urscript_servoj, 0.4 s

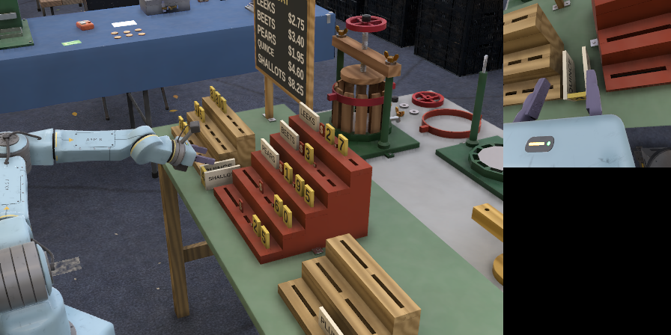R joints -53 80 -85 103 -70 -23 -19, 704 -36 96, 69 -59 -43, -65 -76 0, 60. Torso joints 434. Base. Camera -555 -861 893, 77 42 -48, 47 -88 -3
servoj([-0.9205, 1.3975, -1.4834, 1.7946, -1.2190, -0.4082, -0.3392])
rq_move(42)
set_torso([0.434])
set_base([0.000, 0.000, 0.0000])

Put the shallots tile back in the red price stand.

servoj([-0.9672, 1.6636, -1.5998, 1.8369, -0.8445, -0.3370, -0.4887])
set_base([0.000, 0.000, -0.0004])
